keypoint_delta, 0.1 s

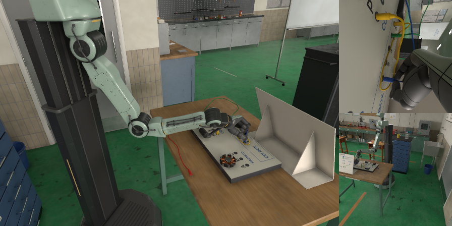R 365 633 873, 73 64 -25, 32 0 95, 0, tips 22 48 129, 24 70 131, 8 52 87, -14 49 77. Base. Camera 700, -2 48 88, 100 5 0

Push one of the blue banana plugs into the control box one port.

R500510499499501499499501499t504517490i504481489m500500496r500500497 B500500500
